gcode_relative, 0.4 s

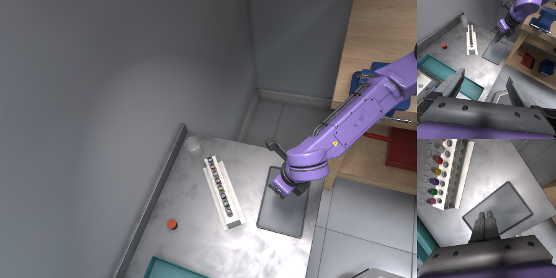R 513 -225 100, 30 -2 -95, -41 -90 -11, 5. L 435 71 261, 30 -68 -67, -92 -38 -2, 94. Camera 440 69 884, 34 -42 -84, -92 -34 -20

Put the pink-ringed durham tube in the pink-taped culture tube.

T1 G91 G1 X56.3 Y49.3 Z40.1 A-11.7 B-27.9 C12.3 S5.3
